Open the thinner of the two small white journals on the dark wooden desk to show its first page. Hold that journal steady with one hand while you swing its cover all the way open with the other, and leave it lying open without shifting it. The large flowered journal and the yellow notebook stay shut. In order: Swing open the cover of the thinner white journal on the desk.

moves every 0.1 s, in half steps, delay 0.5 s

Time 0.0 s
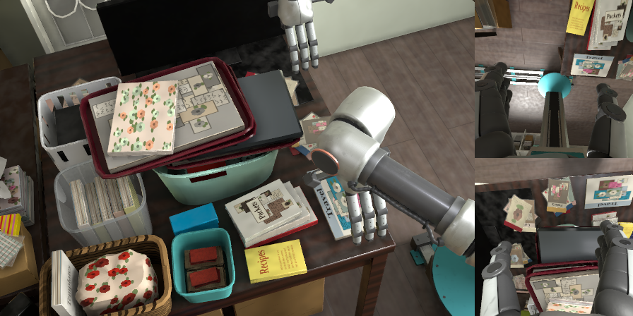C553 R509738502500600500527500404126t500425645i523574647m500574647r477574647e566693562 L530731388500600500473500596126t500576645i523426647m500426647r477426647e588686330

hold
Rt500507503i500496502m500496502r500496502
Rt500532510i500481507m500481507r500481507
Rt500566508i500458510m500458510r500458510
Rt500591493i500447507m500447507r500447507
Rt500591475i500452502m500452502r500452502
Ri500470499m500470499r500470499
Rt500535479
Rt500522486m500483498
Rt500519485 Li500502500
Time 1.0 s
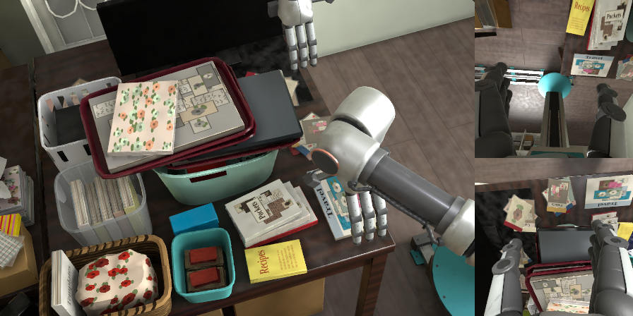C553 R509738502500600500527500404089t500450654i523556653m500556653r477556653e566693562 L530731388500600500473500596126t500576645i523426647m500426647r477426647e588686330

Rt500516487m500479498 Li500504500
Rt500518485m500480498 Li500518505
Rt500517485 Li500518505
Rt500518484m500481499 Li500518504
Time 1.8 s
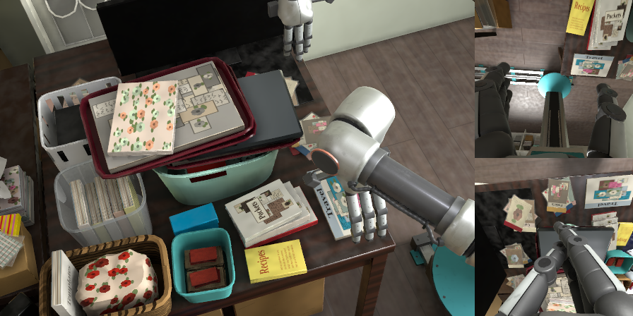C553 R509738502500600500527500404000t500520644i523509656m500531658r477509656e566693561 L530731388500600500473500596126t500576645i523432648m500426647r477426647e588686330

Rt500515484m500483499 Li500518498
Rt500513486 Li500518497
Rm500485499 Li500518496
Rt500514485m500493500 Li500517495
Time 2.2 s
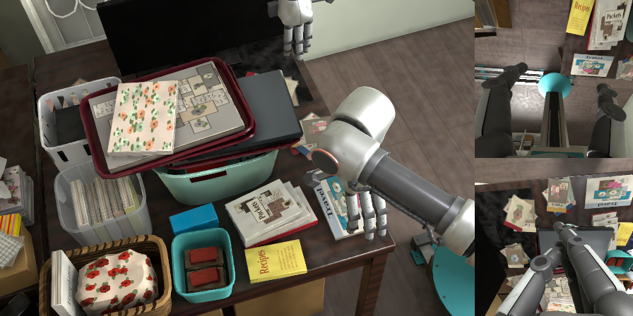C553 R509738502500600500527500404000t500520642i523509656m500531658r477509656e566693561 L530731388500600500473500596126t500576645i523456652m500426647r477426647e588686330

Rt500514485m500487499 Li500517494
Rm500493500e498510502 Li500514493
Rt500515485m500487499e490530500 Li500510494
Rt500515486m500493500e488538500 Li500507495
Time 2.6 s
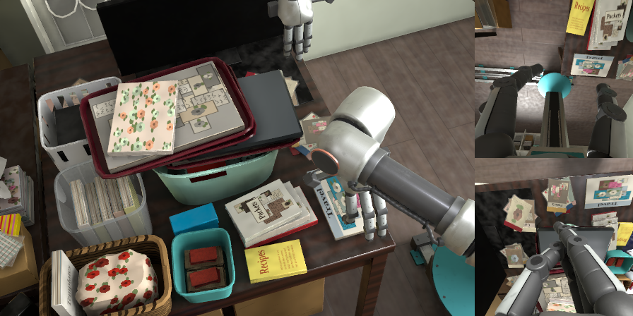C553 R509738502500600500527500404000t500517642i523509656m500529658r477509656e566693561 L530731388500600500473500596126t500576645i523481650m500426647r477426647e588686330

Rt500517485e486540497 Li500505495
Rt500517486m500493500e488540498 Li500505495
Re487542495 Li500504495
Rm500494499e487538493 Li500504495
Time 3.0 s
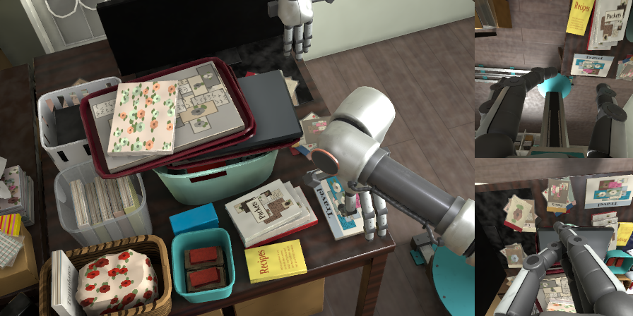C553 R509738502500600500527500404000t500516641i523509656m500529658r477509656e565696562 L530731388500600500473500596126t500576645i523500643m500426647r477426647e588686330

Rt500514487m500488499e489538494 Li500503495
Rt500515487m500487499e488542491 Li500503495
Rt500513489m500488499e484540487
R511512496496500501500t500512490m500488499 L499510504498498502500
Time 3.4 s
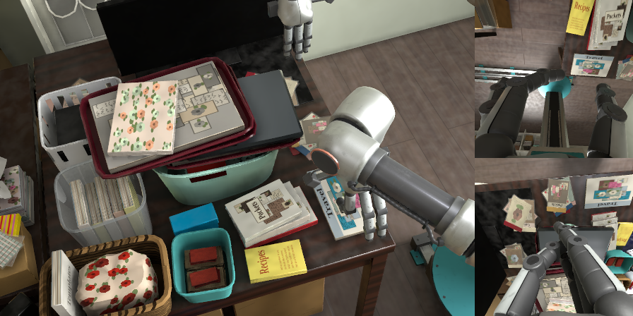C553 R509738502500600500527500404000t500517640i523509656m500529658r477509656e562705561 L530731388500600500473500596126t500576645i523507636m500426647r477426647e588686330

R524528493489500502500 L498522510495496505500
R541548488481502502500t500510491m500488498e540518543 L496536520490494510500
R556568485475502503500m500487498e562524558 L494550529487494516500
R563580481469502504500t500512490e574526565 L493560533484494517500
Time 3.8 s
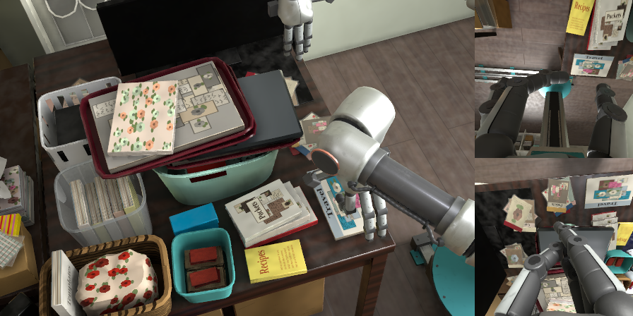C553 R509738502500600500527500404000t500520639i523509656m500531658r477509656e560713559 L530731388500600500473500596126t500576645i523511630m500426647r477426647e588686330

R562582478467504503500t500510492m500486498e578526559 L491560533486494519500
R554580477465506503500t500511490 L491562533488496520500
R547578473462506504500t500510491m500488500 L489562532490498520500
R532574472462506506500t500511490m500484499 L489562534492500521500
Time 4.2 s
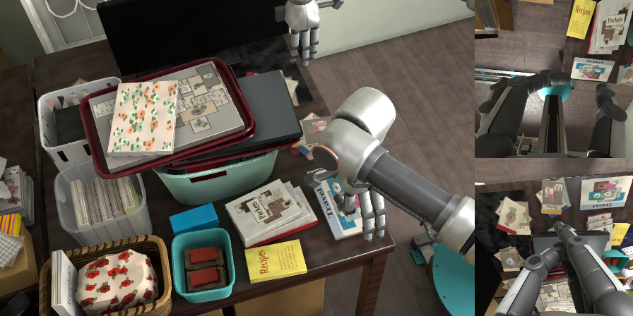C553 R514744500499600492526493404000t500520639i523509656m500530657r477509656e564717564 L529736390496600496470503595126t500576645i523511629m500426647r477426647e587687332

R518566473462508506500t500510491m500487500 L489560534494502521500
R507556477462512504500t500511490 L487560534494504521500
R500550480464514507500t500510491m500486499 L485560534495506523500
R498546481466514507500t500512490m500485498 L482558535495508523500
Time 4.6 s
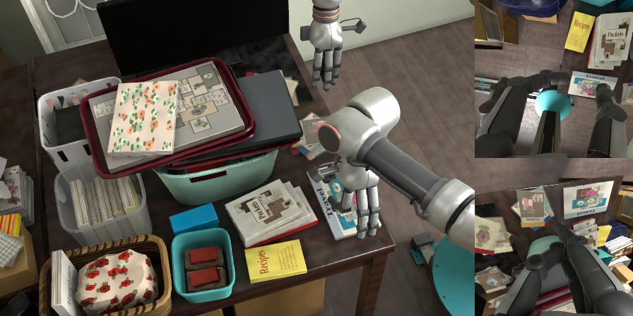C553 R527762495495595470524472407000t500521638i523509656m500529657r477509656e580722577 L527749397483597485466509594126t500576645i523511629m500426647r477426647e584688337

R495540483466516507500m500488499 L484558536496508522500
R493538484464516507500t500510492m500486498 L486558538498510518500
R489538483466516507500t500510492m500486498 L486558536501512516500
R487532485470516508500t500509493 L489548532501512515500
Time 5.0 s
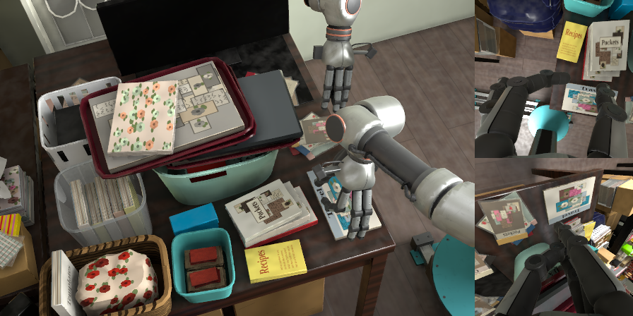C553 R531775489489584446520449416000t500521638i523509656m500532658r477509656e592722583 L524763404468592479465509593126t500576645i523511629m500426647r477426647e580692344

R488526487476514505500t500510491m500485498 L493538525502512511500
R488520489480514506500t500509492m500484498 L496530522504512509500
R488522487483512505500t500510491m500487499 L496530520504512509500
R486526487485512503500t500512489m500484498 L494528517503510507500
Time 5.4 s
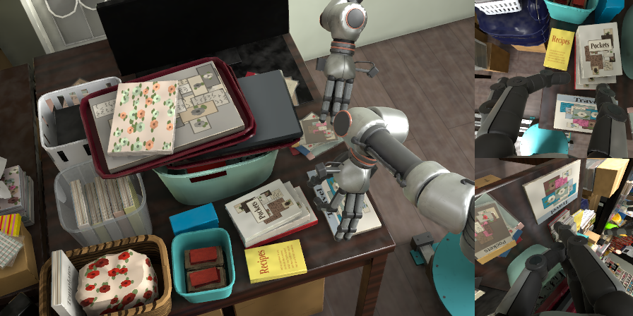C553 R530785484477564427514428432000t500521638i523509656m500530657r477509656e597723585 L520777413451585480471506596126t500576645i523511629m500426647r477426647e576699353

R488526487487512503500t500509492m500487499 L494526517503510507500
R490526488487510503500t500509491m500484498 L494524517503510507500
R486524487485510503500t500510490m500487500 L496524518503510505500
R475534472483514505500m500483499 L491538523503510505500
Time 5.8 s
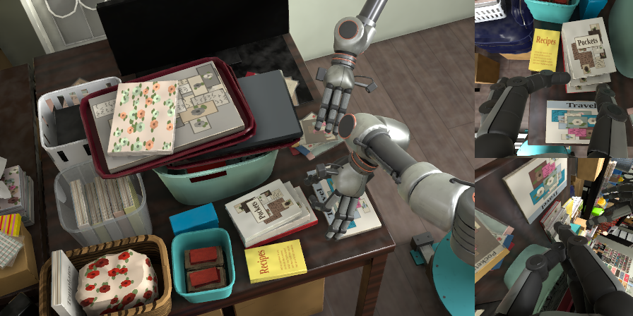C553 R528789481468550419511417445000t500522638i523509656m500530657r477509656e597727585 L518785419443581486479502598126t500576645i523511629m500426647r477426647e575703356

R462548455479516504500t500508492m500486500 L484552527502512502500
R454546446485510503500t500510491m500485499 L475550521500510498500
R456534446494504501500t500509492 L469538512501508494500e497526516
R464520456t500511491m500487498 L473526504501504494500
